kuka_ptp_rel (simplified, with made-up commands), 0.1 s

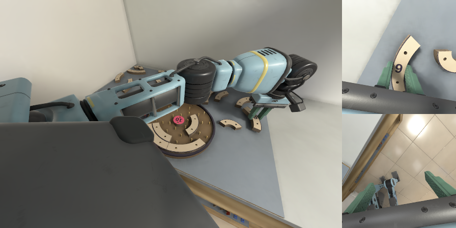R joints 152 74 -90 129 -68 105 -112, 376 -328 181, 0 0 -100, -17 -99 0, 110. L joints 125 3 -88 36 -92 91 -99, 697 97 40, 1 -1 -100, -74 67 -1, 28. Torso joints 267. Base. Head 52 47. Camera 205 63 407, 42 54 -73, 79 -62 0

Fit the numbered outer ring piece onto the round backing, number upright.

L: PTP_REL {A1 1.20, A2 0.13, A3 0.33, A4 0.10, A5 0.37, A6 1.24, A7 0.24}
L: GRIP(25.3)
